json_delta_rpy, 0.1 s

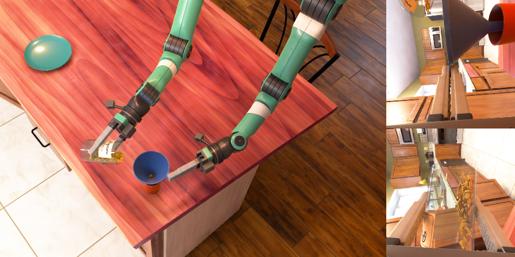R 642 -199 217, 96 -15 -24, -21 18 -96, 68. L 572 17 166, 86 -51 0, 0 0 -100, 1. Base. Camera 1049 264 1355, -48 -19 -86, -47 88 6

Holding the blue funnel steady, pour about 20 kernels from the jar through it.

{"right": {"grip": 0.73}, "left": {"grip": 0.00}}
